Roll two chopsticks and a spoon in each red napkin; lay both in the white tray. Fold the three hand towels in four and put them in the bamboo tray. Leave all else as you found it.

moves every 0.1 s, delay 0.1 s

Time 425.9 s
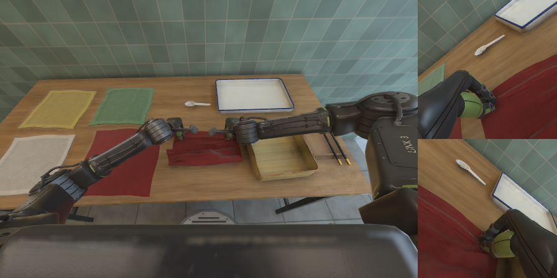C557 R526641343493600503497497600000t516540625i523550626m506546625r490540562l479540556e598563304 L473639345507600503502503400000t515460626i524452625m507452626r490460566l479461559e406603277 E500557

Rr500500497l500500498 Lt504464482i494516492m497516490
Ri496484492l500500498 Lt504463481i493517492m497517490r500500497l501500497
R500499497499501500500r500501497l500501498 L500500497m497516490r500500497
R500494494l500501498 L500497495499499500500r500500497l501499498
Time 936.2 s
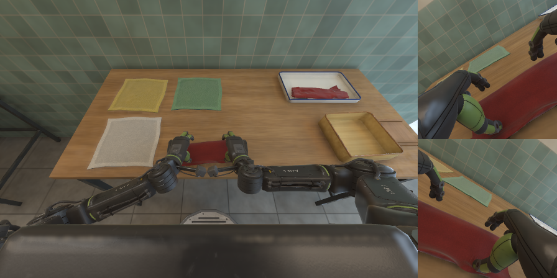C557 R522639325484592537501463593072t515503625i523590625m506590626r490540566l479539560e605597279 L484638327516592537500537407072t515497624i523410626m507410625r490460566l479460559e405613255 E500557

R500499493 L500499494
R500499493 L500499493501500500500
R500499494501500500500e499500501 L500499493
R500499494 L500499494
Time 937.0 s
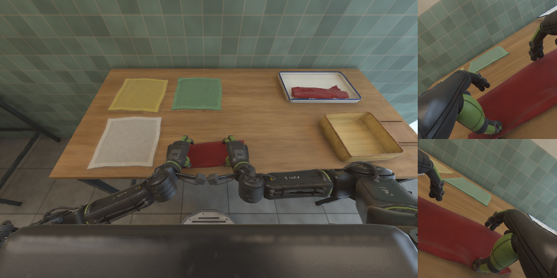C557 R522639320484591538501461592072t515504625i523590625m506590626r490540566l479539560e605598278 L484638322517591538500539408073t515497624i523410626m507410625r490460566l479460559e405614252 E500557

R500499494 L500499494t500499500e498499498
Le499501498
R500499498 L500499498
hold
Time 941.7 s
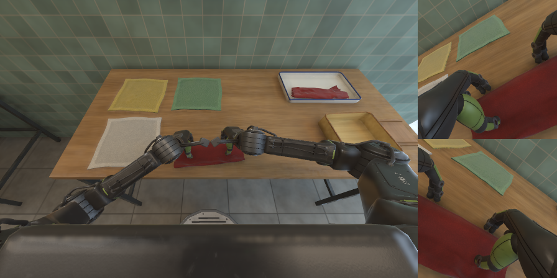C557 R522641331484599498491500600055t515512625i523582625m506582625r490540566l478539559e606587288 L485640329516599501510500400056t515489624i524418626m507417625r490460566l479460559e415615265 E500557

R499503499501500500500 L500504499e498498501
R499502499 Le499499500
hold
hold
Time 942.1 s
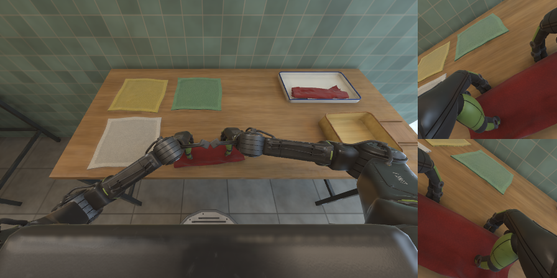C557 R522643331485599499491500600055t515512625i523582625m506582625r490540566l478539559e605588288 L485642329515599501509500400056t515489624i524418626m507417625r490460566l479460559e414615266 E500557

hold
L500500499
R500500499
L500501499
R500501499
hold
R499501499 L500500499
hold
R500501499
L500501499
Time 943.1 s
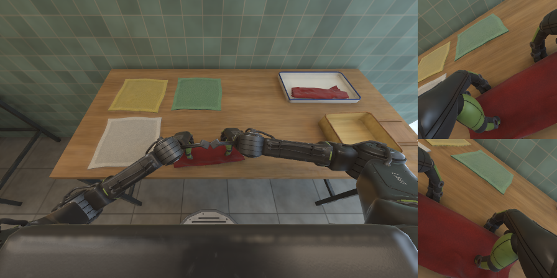C557 R522643331485599499491499600055t515511625i523582625m506582625r490540566l478539559e605588288 L485642329515599502509500400056t515489624i524418626m506418625r490460566l479460559e414615266 E500557

hold
Lm499500501
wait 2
Rt500505500i500495500m500495500 Lt500495500i500505500m500505500
hold
Ri500495500 L500500499t500495500i500505500
Rt500504500i500495500m500495500 Lt500496500i500505500m500505500
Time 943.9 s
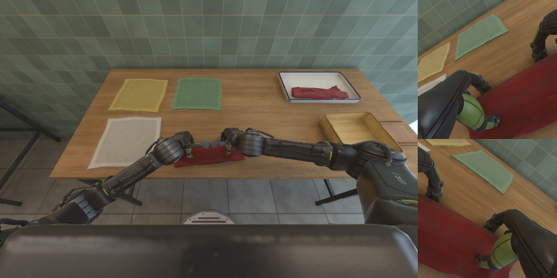C557 R522643331485599499491499600048t515514625i523577625m506578625r490540566l478539559e605588288 L485642329515599502509500400048t515484624i524423626m506421625r490460566l479460559e414615266 E500557

Rt500505500i500495500 Lt500496500i500505500m500505500
Ri500495500m500495500 Lt500496500i500506500m500505500
Rt500505500i500495500m500496500 L500501499t500496500i500506500m500505500
R500500499t500505499i500495500m500496500 Lt500496500i500506500m500504500
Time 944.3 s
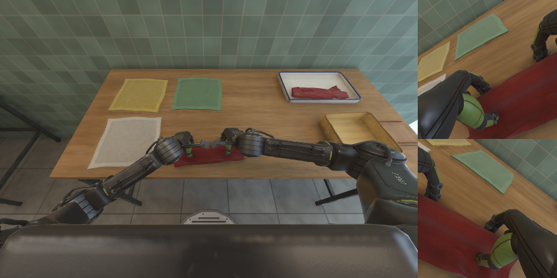C557 R522643331485599499491500600041t515517625i523571625m506574625r490540566l478539559e605588288 L485642329515599502509500400038t515480625i524429626m506425625r490460566l479460559e414615266 E500557

Rt500506499i500495500m500496500 Lt500496500i500506500m500504501
R500501499t500505500i500495500m500496500 Lt500495500i500506500m500504501
Ri500495500m500496500 Lt500495500i500506500m500505500
Rt500504500i500495500m500496500 Lt500495500i500506500m500506500
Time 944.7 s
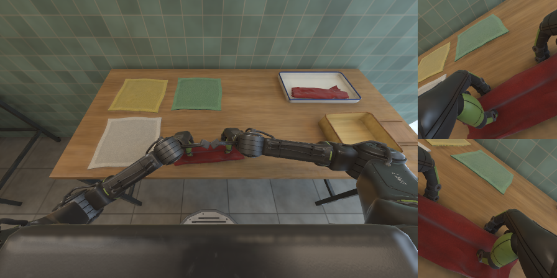C557 R522643331485599499491499600029t515523624i524564625m506569625r490540566l478539559e605588287 L485642329515599502509501400026t515474625i524437626m506429625r490460566l479460559e414615266 E500557

Rt500505500i500495500m500496501 L499500498t500495500i500506500m500505500
Rt500505500i500495500m500496501 L499500498t500495500i500507500m500505500
Rt500505500i500494500m500496500 Lt500495500i500507499m500505500
Rt500505500i500494500m500495500 L500501499t499494500i499509499m500505500
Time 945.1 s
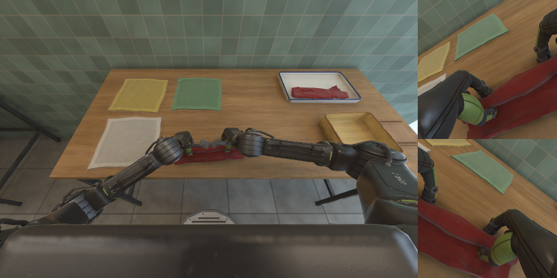C557 R522643331485599499491499600020t515528624i524559626m506566625r490540566l478539559e605588288 L485642329515599502509500400018t516471625i524442627m506435625r490460566l479460559e414615266 E500557

R500501498t499505500i500494500m500495500 Lt499492499i499509498m500505500
Rt499506500i500492499m500495500 Lt500497499i499504499m500505500
Rt500507499i499494498m500495500 L500500499m500505500
Rt500502499i499495498m500495500 Lm500505500
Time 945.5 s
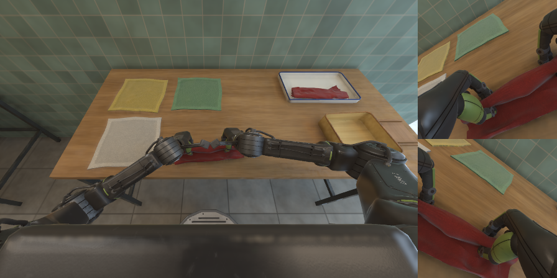C557 R522643331485599499491499600015t515529625i526558627m506560625r490540566l478539559e605588288 L485642329515599501509500400012t515469625i525445627m506441625r490460566l479460559e414615266 E500557

Rm500495500 Lm500505500
Rm500495500 L500501499m500504500
R500500498m500495500 Lm500504501
Rm500495500 L500500498m500504501
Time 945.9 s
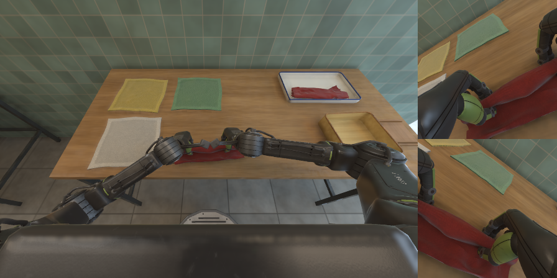C557 R522643331485599499491499600013t515527625i525556626m507555626r490540566l478539559e605588288 L485642329515599502509500400008t515469625i524446626m507447625r490460566l479460559e414615266 E500557

R500501498m500494499 Lm500505500
Rm500493499 Li499503499
Rm499493499 Lt500490498i499507498m499503498r500500499
Rt500511498i498495499m499496498 Lt501483496i498510497m499505497r500500497l500500498
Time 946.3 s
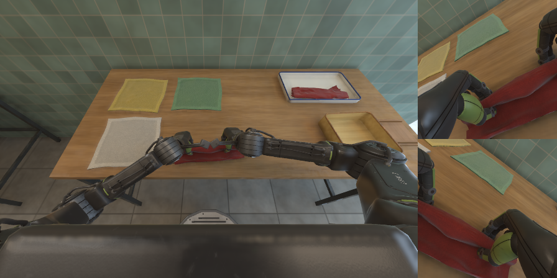C557 R522643331485599499491499600013t515526625i525554626m507552626r490540566l478539559e605588288 L485642329515599502509500400006t515469625i524446626m507450625r490460566l479460559e414615266 E500557

Rt501519496i498493498m499493496r500500497l501500498 Lt502479494i497512496m499507496
R500501498t502524493i497490496m499490494 Lr500500497l501500497
Rr500500497l501500497 Lt502481493i496513495m499506497r500500497
Rt501524493i498489496r500500497 L500500500r500500497l501500498
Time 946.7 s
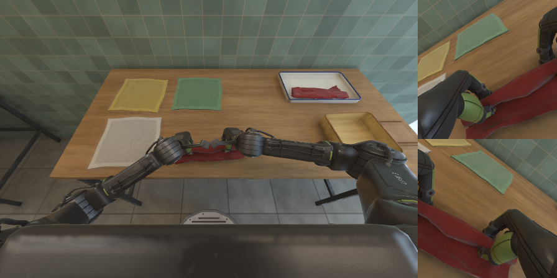C557 R522643331485599499491499600011t516527625i524554626m508552626r490540563l479539557e605588288 L485642329515599501509500400000t515465625i524447626m506453624r490460563l479460556e414615266 E500557

Rt501519495i499492497m498492496r500500497l500500498 Lr500500497l500500498
Rt500513497i499494498m498495498r500500497l500500498 Lr500500497l500500498
Rr500501499l500501498 Ll500500498
Rl500501499 L500501499r500499497l500499498
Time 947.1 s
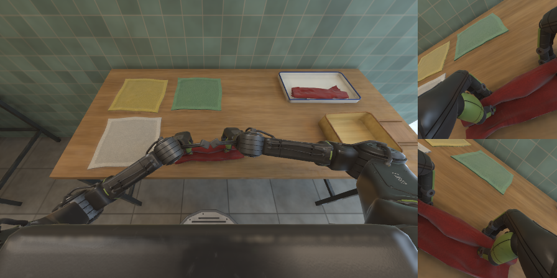C557 R522643331485599499491500600011t515527625i525553626m507552626r490540560l479539555e605588288 L485642329515599501509500400000t515465624i524448626m505453623r490460559l479460554e414615266 E500557

Rl500501501 Ll500499498
Rl500500501 L500500499
Rr500500501 Lr499499499l500499499
hold
Lr500498499
hold
R501500499
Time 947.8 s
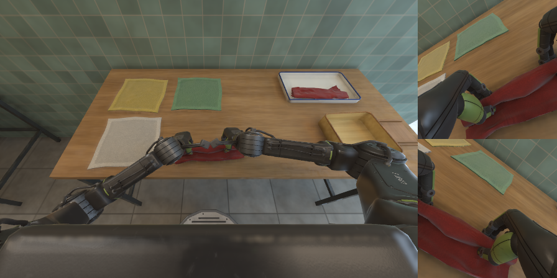C557 R522643331485599499491500600011t515527625i525553626m506552626r490541561l478540555e605588288 L485642329515599501509500400000t515465624i524448626m505453623r490458556l478458551e415615266 E500557

hold
R500501499 L500501499r499499500
hold
L499500499
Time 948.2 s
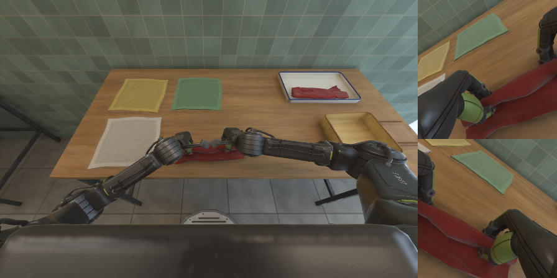C557 R522643331485599499491500600011t515527625i525553626m506552626r490541561l478540555e605588288 L485642329515599501509500400000t515465624i524448626m505453623r490457556l478458551e415615266 E500557

hold
hold
L500501499
hold
hold
L499500499
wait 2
L500500499
hold
L500501499
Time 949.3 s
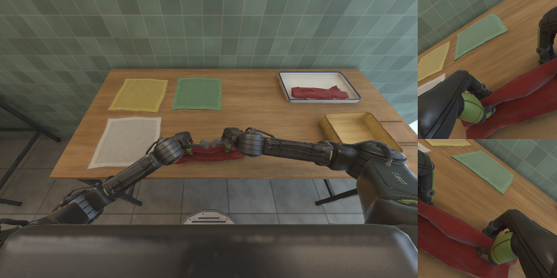C557 R522643331485599499491500600010t515527625i525553626m506552626r490541561l478540555e605588288 L485642329515599501509500400000t515465624i524448626m505454623r490457556l478458551e414615265 E500557

hold
hold
L500500499
hold
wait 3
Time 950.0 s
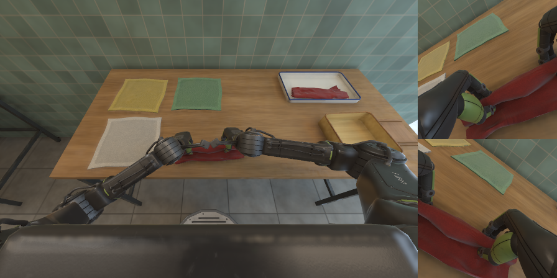C557 R522643331485599499491500600010t515527625i525553626m506552626r490541561l478540555e605588288 L485642329515599501509500400000t515465624i524449626m505453623r490457556l478458551e415615266 E500557

hold
L500501500
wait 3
R501500499 L499500499
R501499499 L499499499
R500498499 L500498499
R500497499 L500496499t501482494
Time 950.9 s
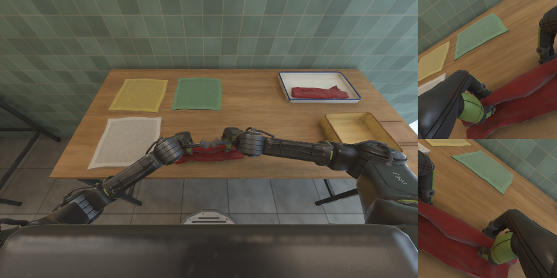C557 R522642331485599499491500600010t515527625i525553626m506552626r490541561l478540555e605588288 L485642329515599501509500400000t516465624i524449626m505453624r490457556l478458551e415615265 E500557

R500496499 L500495499
R501495499 L500495499
R500495499m500495498r499501499l500500499 L500495500
R500495500t500513497r500501498l500501498 L499495500
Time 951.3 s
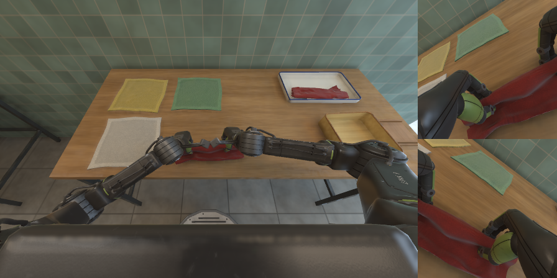C557 R522641331485599499491500600009t515529625i524553626m506551626r490541561l478540555e605587288 L485641329515599501509500400000t516465624i524449626m505453624r490457556l478458551e415615266 E500557

R500496500r500501497 L499495499
R500497499i498494498l500501498 Lt501487496i498508497m501503499
Rr500501498 Lt500489497m501502499
Lt500491498i499507498
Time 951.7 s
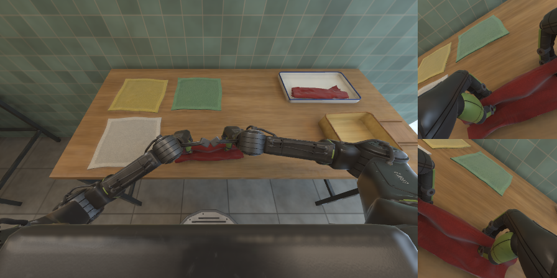C557 R522640331485599499491500600007t516530625i524553626m507551626r490542558l478541553e606587288 L485639329515599501509500400000t516465624i524449626m505453624r490457556l478458551e415615266 E500557

Lt500491498i499506498m500501500
hold
Ri499494498m499495498 Lt500489497i497508497m500503499
Lt501487496i497509497m500504498
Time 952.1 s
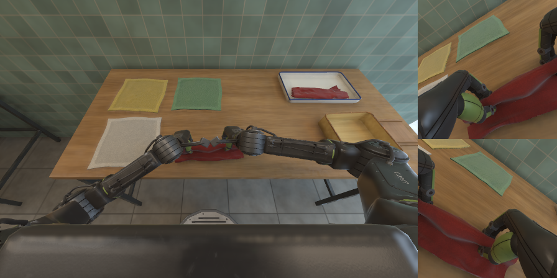C557 R522640331485599499491500600007t515530625i524553626m507550626r490543557l478541552e606587288 L485639329515599501509500400000t516466625i525448626m506453625r490457556l478458551e415615266 E500557

Lt501485495i497510496m500505497
Lt500486496i498509497m499504498
Ri498494498 Lt500488496i498508497m499503498
Lt500486496i497509497m499504498
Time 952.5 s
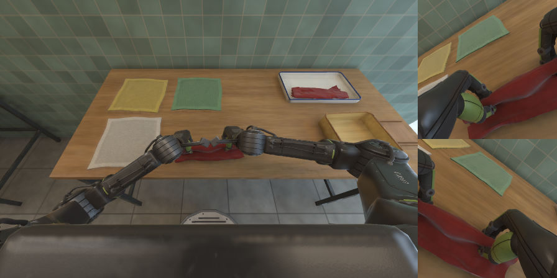C557 R522640331485599499491500600006t515530625i525552626m506550626r490543557l478541552e606587288 L485639329515599501509500400000t516465625i525449626m507453624r490457556l478458551e415615266 E500557

Lt501484495i496510496
Lm500504498
Lt501482494i497510496m499505497
hold
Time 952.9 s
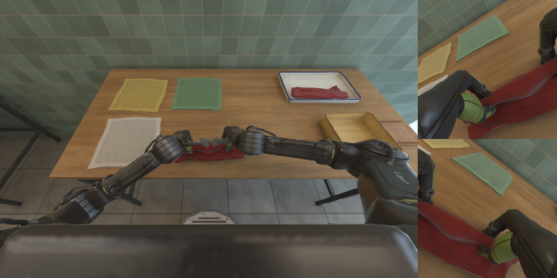C557 R522640331485599499491500600006t515530625i524552626m506550626r490543557l478541552e606587288 L485639329515599501509500400000t516466625i524449626m506453624r490457556l478458551e415615266 E500557

Lt500486496i498508497m499504498
Lt501484495i497509497
Lt501483494i497510496m500505497
Lt501481494i496511496m500506497
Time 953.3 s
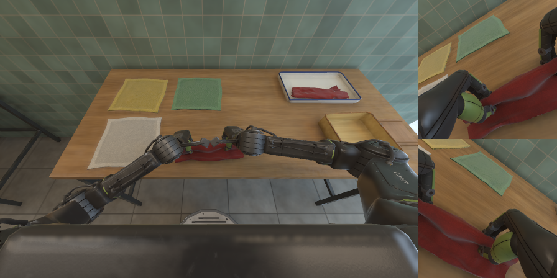C557 R522640331485599499491500600006t515530625i524552626m506550626r490543557l478541552e606587288 L485639329515599501509500400000t516465625i525449626m505453624r490457556l478458551e415615266 E500557

Lt501481493
hold
Rt500512497m499495497 Li497512495
Rt501514496i498493498m499494497l501500499
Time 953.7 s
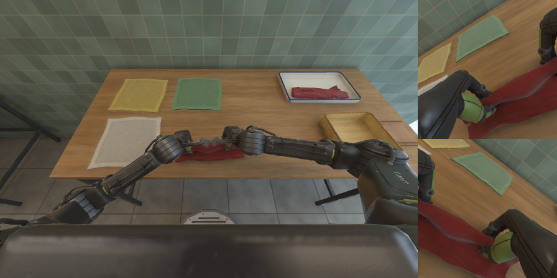C557 R522640331485599499491500600005t515531625i524552626m506549626r490543557l478541552e606587288 L485639329515599501509500400000t516465625i524448626m506454624r490457556l478458551e415615266 E500557

Rr499501499
Rt501511497i499494498m500496498
Rm500496498
hold
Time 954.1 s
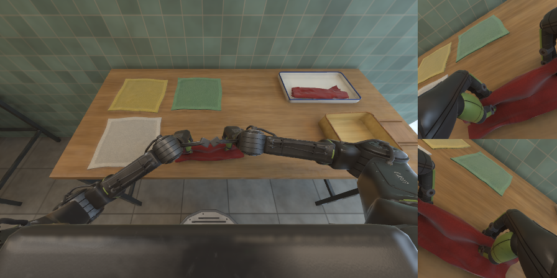C557 R522640331485599499491500600005t515531625i524552626m506549626r490543556l479541551e606587288 L485639329515599501509500400000t516465625i525450626m506454624r490457556l478458551e415615266 E500557

hold
hold
hold
hold
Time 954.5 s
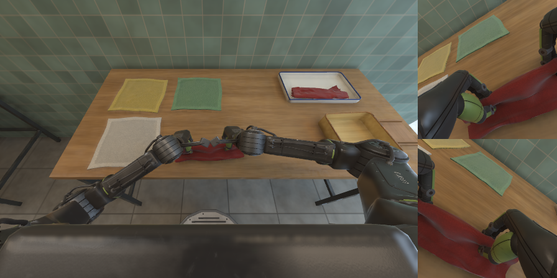C557 R522640331485599499491500600004t516531625i525551626m506549626r490543556l478541551e606587288 L485639329515599501509500400000t516465625i525450626m506454624r490457556l478458551e415615266 E500557

hold
hold
hold
hold
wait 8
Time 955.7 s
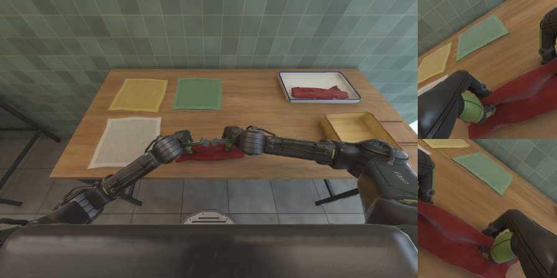C557 R522640331485599499491500600004t515531625i525551626m506549626r490543556l478541551e606587288 L485639329515599501509500400000t516465625i525450626m506454624r490457556l478458551e415615266 E500557

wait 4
R500495500 L500496500
R500492500 L500492500
R500490501 L500491500
R500491500 L500491500
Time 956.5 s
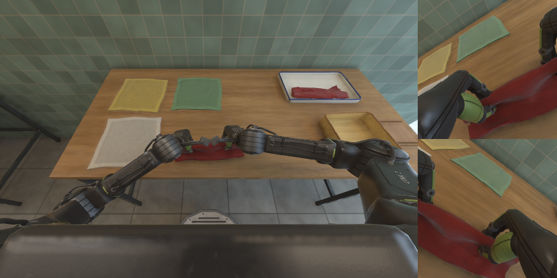C557 R522638331485599499491500600004t515531625i525551626m506549626r490543556l478541551e606586288 L485637329515599501509500400000t516465625i525450626m506454624r490457556l478458551e415615267 E500557

R500491500 L500491500
R500491500 L500491500
R500491500 L500491501
R500491500 L500491501
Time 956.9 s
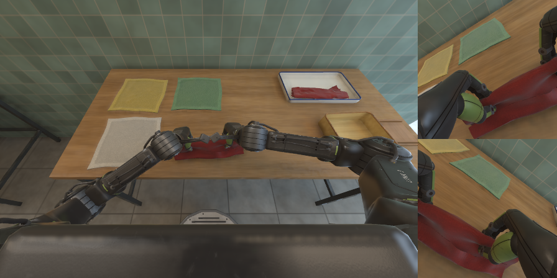C557 R522635331485599499491500600004t515531625i525551626m506549626r490543556l478541551e606585289 L485635329515599501509500400000t516465625i525450626m506454624r490457556l478458551e416614268 E500557

R500491501 L500491500
R500491501 L499491500
R500491500 L499491500
R500491500 L500491500
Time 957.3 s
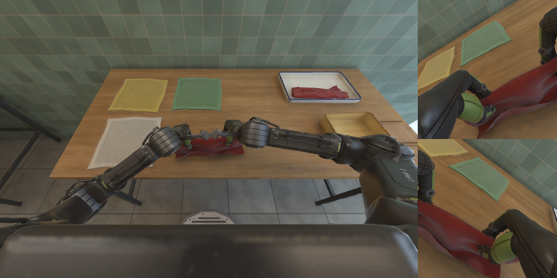C557 R522632332485599499491500600004t515531625i525551626m506549626r490543556l478541551e606584290 L485631330515599501509500400000t516465624i525450626m506454624r490457556l478458551e416614270 E500557

R500491500 L500491501
R500491500 L500491501
R500491500 L500491500
R500491500e501493504 L499491500
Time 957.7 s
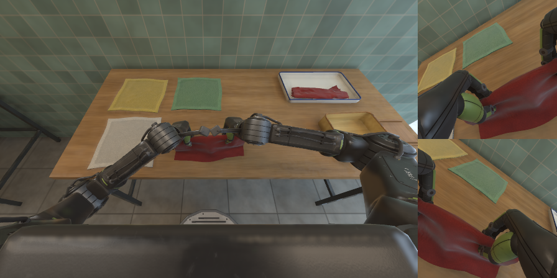C557 R522628332485599499491500600004t515531625i525551626m506549626r490543556l478541551e606582291 L485627331515599501509500400000t516465624i525450626m506454624r490457556l478458551e417613272 E500557

hold
hold
L500499499
hold
hold
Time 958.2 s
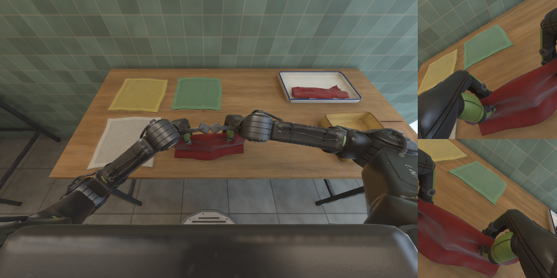C557 R522626333485599499491500600004t516531625i525551626m506549625r490543556l478541551e606580292 L485625331515599501509500400000t516465624i525450626m506454624r490457556l478458551e418612274 E500557

hold
R500498499
hold
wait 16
R500494503 L500493503
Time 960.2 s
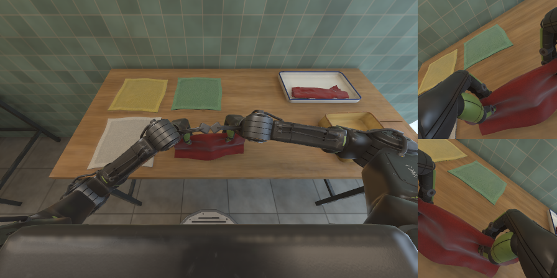C557 R522626333485599499491500600004t516531625i525551626m506549625r490543556l478541551e606580292 L485625331515599501509500400000t516465624i525450626m506454624r490457556l478458551e418612274 E500557

R500488507501501500500 L500488507501500499500
R500485509 L499486510502501499500
R500485509501501500500 L499485511
R500485509502501500500 L499485511501501500500e501491513
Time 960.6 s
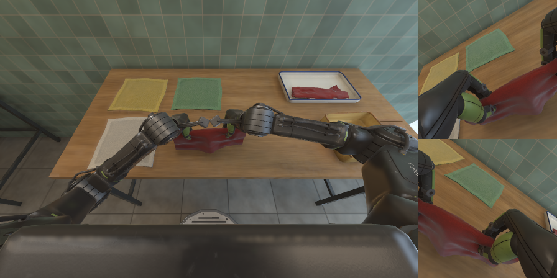C557 R522621336485599500492499600004t516531625i525551626m506549625r490543556l478541551e606579293 L485621334516599503508501400000t516465624i525450626m506454624r490457556l478458551e418611276 E500557

R500484510 L500485512502501500500
R500485511502501500500 L499486513502501500500
R500487512 L499487514502501500500
R500489513502501500500 L499489515502501500500
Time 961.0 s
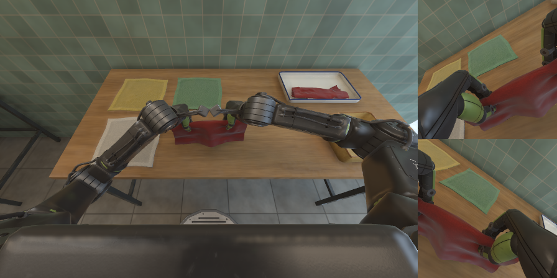C557 R522615341485599503494496600004t516531625i525551626m506549625r490543556l478541551e605576295 L485615340516599505507504400000t516465624i525450626m506454624r490457556l478458551e419608281 E500557

R500491514502501500500 L500491515502501500500t500486496i497508497m499504498
R500493515502501500500 L500492516502501500500t500488496i497507497m499503498
R500494516502501500500 L500494517502502500500t500489497i498506498m500502499
R500494516502501500500 L499495518
